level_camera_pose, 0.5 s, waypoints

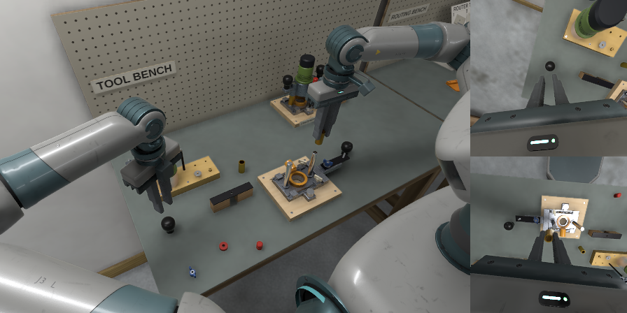R 246 567 652, 0 100 1, -91 0 -42, 21. L -174 614 441, -1 100 -1, 56 1 83, 20. Base. Camera 761, 0 71 70, 100 0 0
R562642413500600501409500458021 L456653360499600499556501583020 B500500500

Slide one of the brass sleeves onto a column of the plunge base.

R559644408500600500412500452000 L456653360499600500556501583020
